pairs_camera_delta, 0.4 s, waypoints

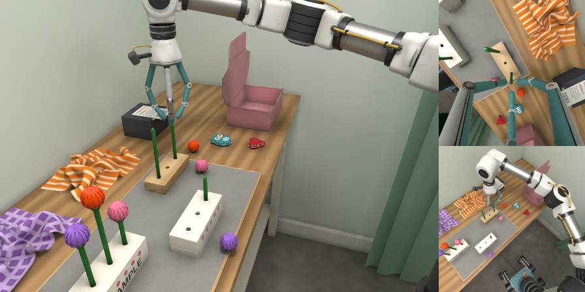R -126 -77 859, 1 86 51, -19 -50 84, 26, tips 0 -19 199, 17 10 199, -17 9 199. Camera 1362, -1 -86 -51

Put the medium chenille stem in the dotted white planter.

position x=+0 y=+19 z=+11 grip=-4 thumb thumb_x=+0 thumb_y=+2 thumb_z=+0 index index_x=-2 index_y=-1 index_z=+0 middle middle_x=+2 middle_y=-1 middle_z=+0
